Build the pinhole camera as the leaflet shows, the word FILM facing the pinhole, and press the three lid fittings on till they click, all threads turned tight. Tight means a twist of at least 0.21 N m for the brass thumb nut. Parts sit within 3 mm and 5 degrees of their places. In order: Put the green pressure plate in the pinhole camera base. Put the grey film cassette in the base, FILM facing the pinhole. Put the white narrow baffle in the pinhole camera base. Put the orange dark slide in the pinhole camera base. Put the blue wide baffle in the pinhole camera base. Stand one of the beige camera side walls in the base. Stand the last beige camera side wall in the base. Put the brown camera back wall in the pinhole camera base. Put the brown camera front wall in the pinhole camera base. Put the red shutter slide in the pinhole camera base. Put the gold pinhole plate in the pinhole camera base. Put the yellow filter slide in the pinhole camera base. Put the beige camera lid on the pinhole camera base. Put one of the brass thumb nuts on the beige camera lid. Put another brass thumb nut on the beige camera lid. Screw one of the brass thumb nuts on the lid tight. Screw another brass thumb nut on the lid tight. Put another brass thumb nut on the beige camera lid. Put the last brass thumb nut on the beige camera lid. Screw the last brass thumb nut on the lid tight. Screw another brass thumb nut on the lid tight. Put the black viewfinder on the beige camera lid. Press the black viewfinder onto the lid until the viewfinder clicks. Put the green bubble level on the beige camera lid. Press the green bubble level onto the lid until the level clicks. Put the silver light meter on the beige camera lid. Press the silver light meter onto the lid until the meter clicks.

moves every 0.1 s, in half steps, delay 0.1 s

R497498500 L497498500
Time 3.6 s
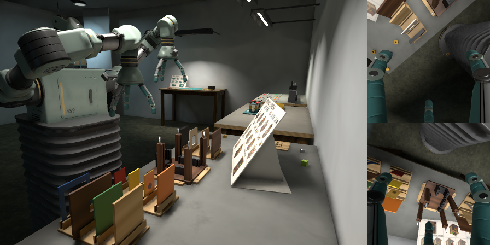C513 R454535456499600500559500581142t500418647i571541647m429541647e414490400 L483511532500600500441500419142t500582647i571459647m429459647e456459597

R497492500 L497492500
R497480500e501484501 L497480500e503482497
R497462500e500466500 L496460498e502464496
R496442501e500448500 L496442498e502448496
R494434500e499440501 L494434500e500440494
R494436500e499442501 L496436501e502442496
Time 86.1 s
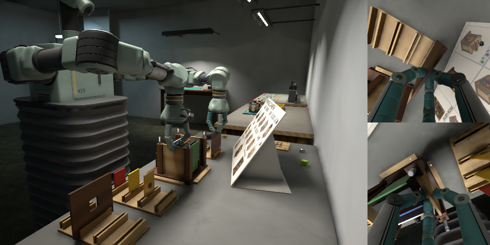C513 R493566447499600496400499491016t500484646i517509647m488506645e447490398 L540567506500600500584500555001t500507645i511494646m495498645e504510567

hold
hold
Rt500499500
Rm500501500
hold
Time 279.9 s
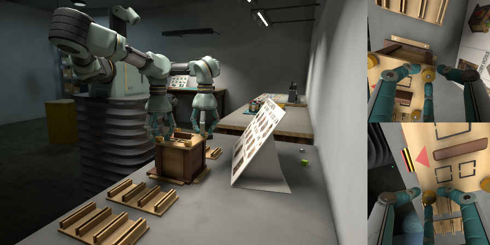C513 R479559451500600500535500406037t500474647i523513647m477513647e428477408 L521559471500600500595500531037t500526646i523487647m477486646e530498541

R497498503500352500500 L498498504500354500500e496536493
R497498503500350500500 L498498504500352500500
R500498503500360500500t500505500i495497500m504498500 L498498504500362500500t500496500i496502500m503502500
R500496503500400500500 L497496503500402500500
R500496503500446500500t500505500m504498500 L497498503500446500500t500496500i496502500
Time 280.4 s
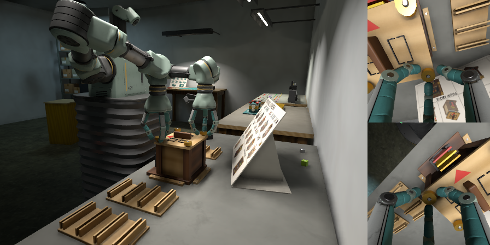C513 R479559451500600500600500496033t500476647i521512647m478513647e429472409 L521558471500600500510500600034t500524646i522488647m478487646e530504541

Rt500505500i495497500m504497500 Lt500496500i496502500m503502500
Rt500505500i495497500m504497500 L500498503t500496500i496502500m503502500
Rt500505500i499500500m504497500 Lt500496500i496502500
R498498504497500500500t500501499i497498498m502499499 Lt500496500i498501500m503502500
Rt500505497i491495495m507496496 Lt500499499i496502498m502501499
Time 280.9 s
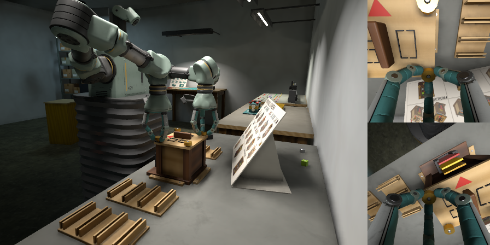C513 R479558451500600500599500510024t500481647i518511648m482510647e429471410 L521558471500600500495500600025t500519647i518490647m481489646e530506541

Rt500508496i488492494m511494494 Lt500495497i491505495m507504496
R499498501500500500500i489493495 Lt500491495i487507493m511506494
Rt500507497m510495495 Lt500493497i490506495m508505496
hold
R499496501500510500500i489494495e503494503 L498496504500510500500
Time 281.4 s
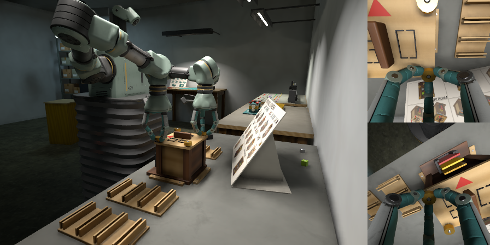C513 R479558451500600500599500511022t500482646i517510647m483510646e429471410 L521559471500600500495500600022t500519646i516491646m483490645e530506541

R500498503500552500500t500508497i488493494m511494495 L498496504500552500500
R500498503500600500500t500509496i486493493m512493494 L498496504500598500500
R498498504500634500500t500510495i484493492m512491493 L498496504499632499500
R497496503499646499500t500507497i489496495m508494496 L498496504500644500500
R497496503499648499500i488495495m509493496 L498496504500648500500
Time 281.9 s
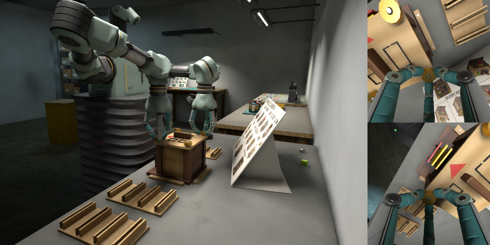C513 R479559451500600500590500457022t500482646i517509647m484510646e429472410 L521559471500600500548500588022t500518646i516490646m482491646e530503541

R499496501499650499500t500508497i486494494m510493495 L500496503500648500500
R499498501500650500500t500510496i485493493m512492494 L500496503500648500500t500493497i491508495m510504496
R497498503500650500500t500510495i484493492e499522493 L498496504500646500500t500492496i490509494m512505495
R497498503500650500500m512492493 L498496504500646500500t500491496i489510493m513505494
R497498503500650500500 L498496504500646500500e497486497
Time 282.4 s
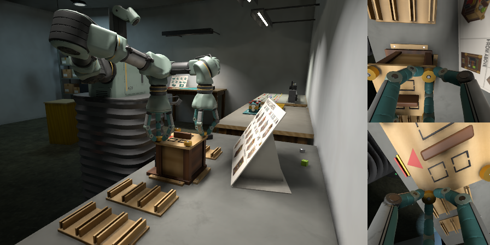C513 R479559451500600500503500400022t500482646i517509647m484510646e428478408 L521559471500600500600500499022t500518646i516490646m482490646e530496541

R497498503500650500500 L498496504500648500500t500492497i490509495m512505495
R497496503500650500500 L498496504500648500500t500491496i489509494m513506494
R496496504499650499500e497520494 L498496504500648500500
R496498504499650499500 L498496504499648501500
R496498504500648500500 L498496504499648501500
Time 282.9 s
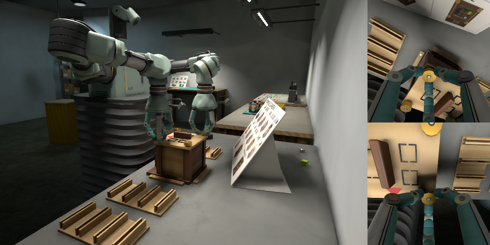C513 R479559451500600500413500451022t500482646i517509646m483509646e428483406 L521559471500600500547500412022t500519646i516491646m483490645e529492541

R498498504500648500500 L498496504500648500500
R498496504500648500500 L498496504500646500500
R498496504500650500500 L498496504500646500500
R498496504500650500500e499522496 L498496504500646500500
R498496504500650500500 L498496504500648500500
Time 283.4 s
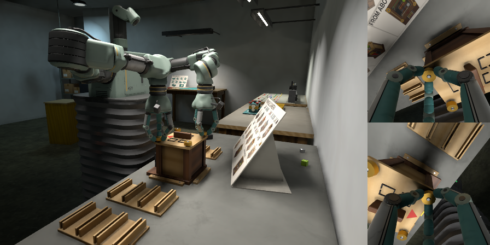C513 R479559451500600500416500555022t500482646i516509646m483509646e427488405 L521559471500600500445500417022t500519646i516491646m483491645e528487540

R498496504500650500500 L498496504500648500500
R498496504499650499500 L498496504500648500500t500490496m511505495
R498498504499650499500 L498496504500648500500
R498498504499648499500 L498496504500648500500
R500496503500648500500e501526499 L498498504500648500500
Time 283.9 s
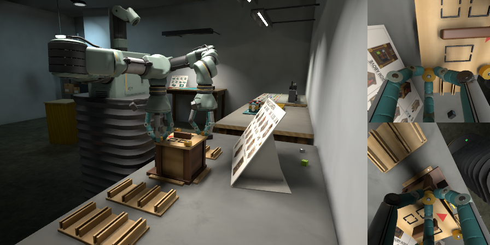C513 R479559451500600500499500600022t500482646i516509646m483509646e427494405 L521559471500600500400500499022t500519646i516491646m483490645e528484540

R500496503500638500500t500508497i490496496m509494496 L498496504500636500500t500493497i492506496m508504497
R500496503500600500500t500502499i497499499m503498499 L498496504500598500500t500498499i497502499m502501499
R500498503499556499500t500499500i501500500m499500500 L498496504500554500500t500501500i501500500m499500500
Rt500498500i502501500m498501500 Lt500503500i502499500m498499500
Rt500497500i502502500m497501500 Lt500504500i503499500m497499500
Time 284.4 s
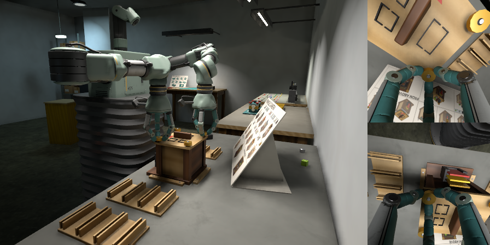C513 R479559451500600499576501565025t500480646i518509647m482510646e427498405 L521559471500600500434500575025t500520646i518490647m482490646e527482540

Rt500495500i504503500m496502500 L498498504t500505500i504498500m496498500
Rt500495500i504503500m496502500 L498498504500500500500t500504500i504498499
R497496503t500496500 Lt500503500
R497496503500488500500 L498498504500490500500i502499500
R497496503500446500500m499501500 L498498504500448500500
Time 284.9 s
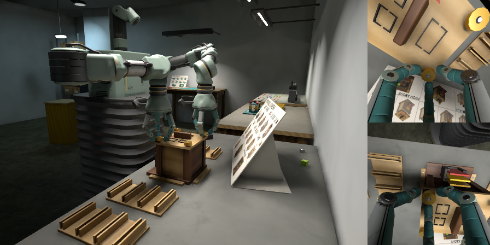C513 R479559451500600499577501564035t500475646i522513647m478512646e427498405 L521559471500600500435500576034t500525646i522488646m478488646e527482540

R500498503500400500500 L498498504500402500500m499499501e503518497
R500498503501366501500 L499498501500368500500
R500496503501356501500 L499498501500356500500
R498496504499352501500e501466501 L498496504500354500500
R498496504500350500500 L498496504499354499500
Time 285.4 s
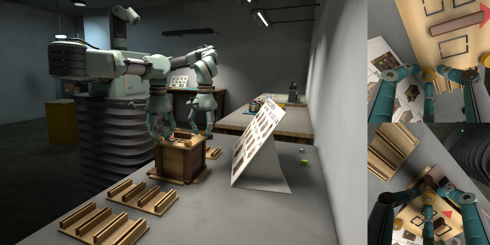C513 R479559451500600500510500599037t500474646i523513647m477513646e427495405 L521559471500600500401500510037t500526646i523487647m477487647e527484540

R498496504500350500500 L498496504499352499500
R498496504500350500500 L498496504499352499500
R500496503500352500500 L497498503500352500500
R499498501500352500500e504472504 L498498504500354500500
R499498501500352500500 L498498504500354500500
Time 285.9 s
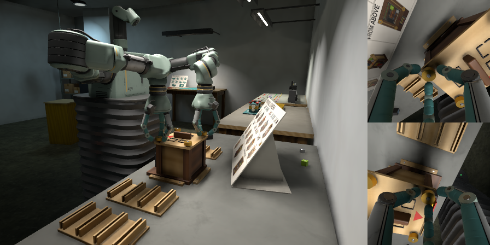C513 R479559451500600500416500555037t500474646i523513647m477513646e427489405 L521559471500600500444500417037t500526646i523487647m477487647e528487540

R497496503500350500500 L500496503500354500500e504524502
R498496504500350500500 L498498504500352500500
R498496504500350500500 L497498503500352500500
R500496503500352500500 L498498504500352500500
R499498501500352500500 L497498503500354500500
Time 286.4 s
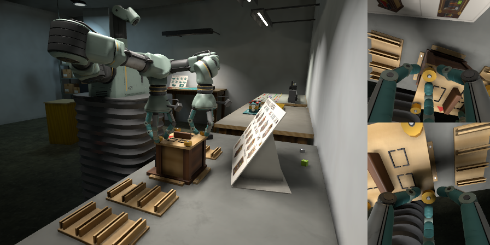C513 R479559451500600500413500451037t500474646i523513647m477513646e427483406 L521559471500600500546500411037t500526646i523487647m477487647e529491541

R497498503500350500500e508476509 L498498504500354500500
R498498504500350500500 L497498503501354499500
R498496504499350499500 L498496504501352499500
R498496504500352500500 L497498503500352500500e499530496
R499496501500352500500e505476509 L499498501499352499500
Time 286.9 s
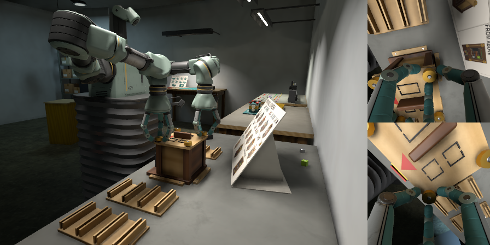C513 R479559451500600500503500400037t500474646i523513647m477513646e428478408 L521559471500600500600500498037t500526646i523487647m477487647e530495541

R500496503500350500500 L500498503499354499500
R500496503500350500500 L500496503500354500500
R500496503500350500500 L498496504500354500500e497536497
R497498503499352501500 L498498504500354500500
R499496501499362501500t500504500i495497499m504498500 L497498503500364500500t500496501i496502500m505503500
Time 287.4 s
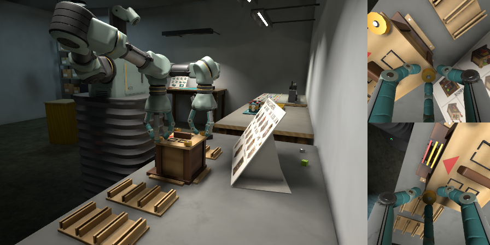C513 R479559451500600500590500457037t500474646i523513647m477513646e429473409 L521559471500600500549500587037t500526646i523487647m477487647e530501541

R498498504500400500500 L497498503500402500500
R498498504500444500500t500504500i495497500m504498500 L497498503500446500500t500496500i495502500m505503499
Rt500504500i496498500m504498500 L498496504500480500500t500494500i495502500m505503500
Rt500504500i496498500m504498500 Lt500494500i496502500m501501500
Rt500504500i498499500m504498500 Lt500495500i496503500
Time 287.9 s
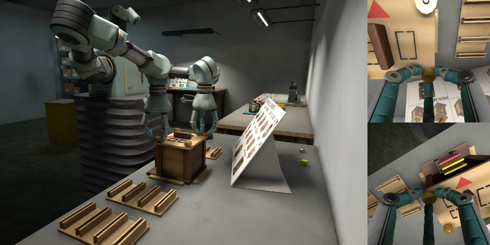C513 R479559451500600500599500511026t500479646i518510647m481511647e429471410 L521559471500600500496500600026t500520647i518489647m481489647e530505541

Rt500502500i500500499m500499500 Lt500499500i499501500m503502499
Rt500510495i485491492m514492492 Lt500488494i485509492m518511491
R499498501500512500500t500518490i475486484m524486484 L500498503500510500500t500480489i475515484m528517483
R500496503500552500500t500519489i474485483m526485483 L500498503500552500500t500479488i474515482m528517481
R499496501500598500500t500518490e500508497 L498496504500596500500
R499496501499630499500t500519490i473487483m526484483 L497496503499628499500m527514482
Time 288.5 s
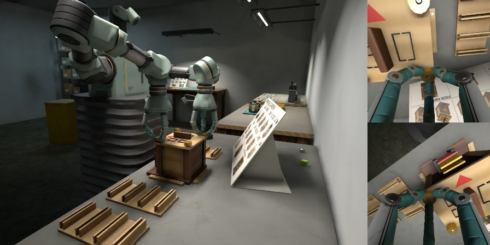C513 R479559451500600500600500496020t500483645i516507646m484510646e429471410 L521559471500600500511500599020t500517646i516490646m483491647e530505541

R499496501499642499500t500518490i474489484m524485484 L497496503500640500500
R499496501499644499500t500519489i471489482m524484483 L497496503500642500500
R499496501500646500500t500522488i468488479m527482480 L497496503500642500500
R499496501500646500500t500524485i466486475m530480476 L497496503500642500500t500478487i473517480m531514479
R497496503500646500500t500526485i464485474m531479475 L497496503500642500500t500479488i474517481m529513481
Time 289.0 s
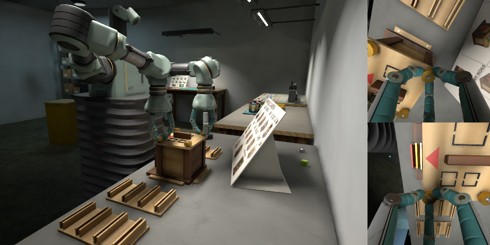C513 R479559451500600500548500413020t500483645i517507646m485510645e429475408 L521559471500600500590500544020t500517646i515490646m483491647e530498541

R497496503500646500500t500525484 L496496504500644500500m530513481
R497496503499646499500i465486474e502522496 L496496504500644500500t500477486i471518478m532515478
R497496503500646500500 L497496506500644500500t500474484i468519474m535517474
R496494504499646499500 L497496506500642500500t500473483i466520473m536518473e497488497
R496496504500646500500 L497496506500642500500
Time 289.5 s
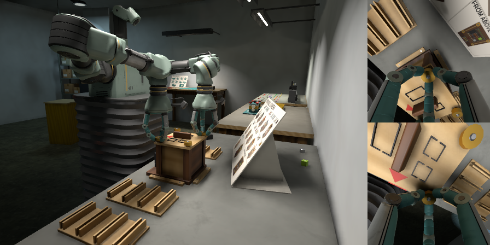C513 R479559451500600500447500415019t500483645i516507645m484510646e428480407 L521559471500600500583500444020t500516646i516491646m483491647e530493541

R496496504500644500500 L498496504500642500500
R497496503500644500500e499518496 L498496504500642500500
R496494504500644500500i465487474m532480474 L500496506500642500500
R496494504500646500500 L500496506500642500500
R497496506500646500500 L500496506500644500500
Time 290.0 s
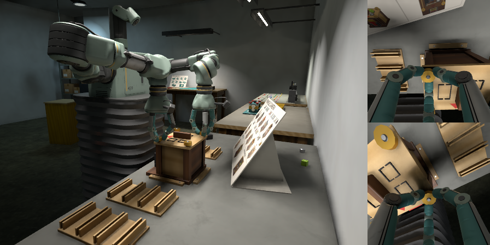C513 R479559451500600500400500505019t500483645i516507645m484509646e427485406 L521559471500600500494500400020t500516646i516491646m483491647e529489541

R498496504500646500500 L501496504500644500500
R498496504500634500500 L501496504500632500500
R498494504500594500500t500522487i468488478m529481478 L501496504500592500500i467521472m536516473
Rt500517491i473492484m523484484
Rt500518490i471492483m525482482
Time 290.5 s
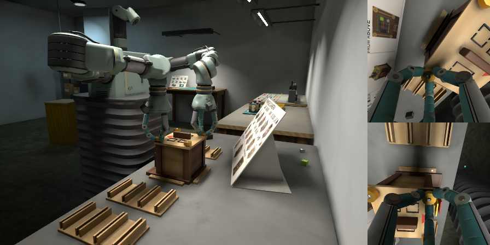C513 R479559451500600500443500582019t500484645i516507645m484510646e427490405 L520559471500600501418500443020t500516646i515490646m483492647e528486540

Rt500521489i468491480m528480479
Rt500523486i465489476m531478475 Lm537514472
R499496501499510499500t500524485i464488474m532477473 L501496504499506499500
R499496501499542499500 L500496506499530499500
R499496501499570499500 L500496506500548500500
R499494501499564501500 L500496506500544500500
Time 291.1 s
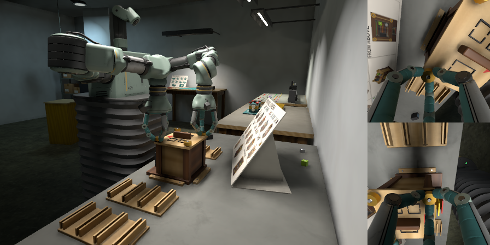C513 R479559451500600500447500585019t500484645i516507645m484511646e427491405 L521559471500600500415500447020t500516646i515490646m483492646e528485540

Rt500523486i463490474m530475474 Li468523472m538513473
hold
Ri461493474m528471474
hold
R500496503500504500500 L498496504500504500500
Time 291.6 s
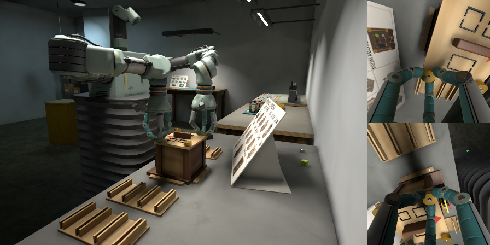C513 R479559451499600500476500597019t500485644i517505645m486514646e427493405 L521559471500600500406500466020t500516646i514489646m483491646e528485540

R500494503500510500500i461494474m528470473e499492499 L498496504500518500500i470525472m533519474
R500494503499516499500e499494499 L498496504500530500500
R499494501499514499500 L498496504500528500500
Lm532520474
Rt501522487i460495474m527469472
